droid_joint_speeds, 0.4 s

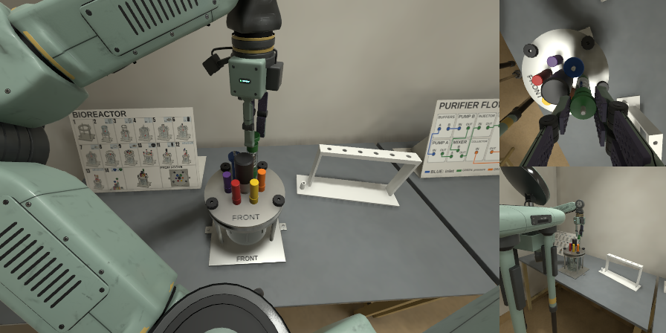R joints -43 122 56 108 47 107 -133, 536 -149 1127, 0 0 -100, 79 -62 0, 29. Torso joints 618. Base. Head -21 45. Camera 232 -29 1351, 67 -25 -70, -35 -94 0

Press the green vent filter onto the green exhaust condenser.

[0.00, 0.01, 0.00, -0.01, 0.00, 0.00, 0.00, 0.67, 0.001, 0.000, 0.000, 0.000, 0.00, 0.00]
